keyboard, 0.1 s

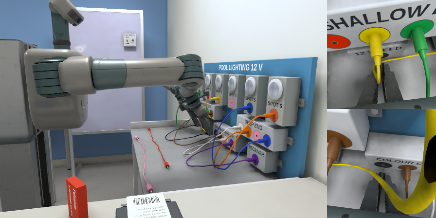R 242 335 1144, 47 86 17, 19 9 -98, 13. L 206 335 1325, 49 87 10, 20 0 -98, 14. Base. Camera 388, 0 18 98, 100 0 0

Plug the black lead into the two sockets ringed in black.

R> d5 w1 l1 x13 L> d5 w1 l1 x13
